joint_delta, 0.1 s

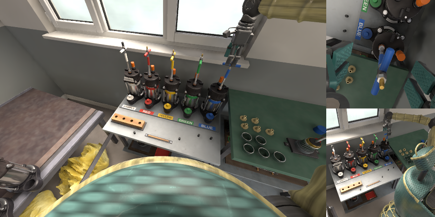R joints 134 49 51 95 -63 -85 -40, 758 -346 498, -1 0 -100, 97 -26 -1, 90. Torso joints 657. Base. Camera 129 2 821, 64 2 -77, 3 -100 0

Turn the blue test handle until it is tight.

R503511493491493498482460 B500500500
